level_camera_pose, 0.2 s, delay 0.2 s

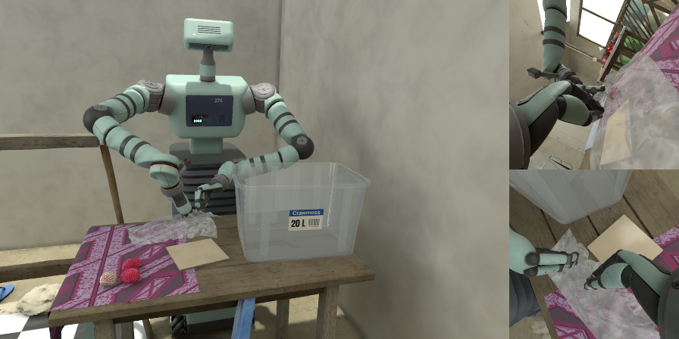R -222 405 1042, -21 59 78, 55 73 -41, 0, tips 12 36 106, 13 47 106, 5 37 54. L -173 413 1070, -12 78 -61, 59 55 59, 0, tips 12 -38 103, 19 -42 106, 3 -41 105. Camera 1109, 0 24 97, 100 -2 0
R444601510479559578555573459000t500500500i500500500m500500500 L457603517488578439559555559000t500500500i500500500m500500500

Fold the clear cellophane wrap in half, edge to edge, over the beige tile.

Rt502513496i503486495 L457605516487578439559556559000t501494499i499505498m501502498
